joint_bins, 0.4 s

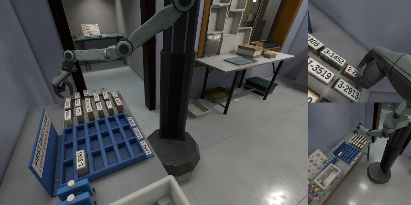R joints 81 49 40 15 -62 -31, 262 -729 100, -6 9 -99, 59 -80 -10, 22, tips 20 28 149, 20 85 150, 8 52 89, -13 48 80. Torso joints 730. Base. Camera 1047 -25 587, -84 -12 -54, -13 99 -1

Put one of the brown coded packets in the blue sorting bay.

128 132 107 131 145 123 48 128 128 128 128 128 128 128 128 128 128 128 128 128 128 128 128
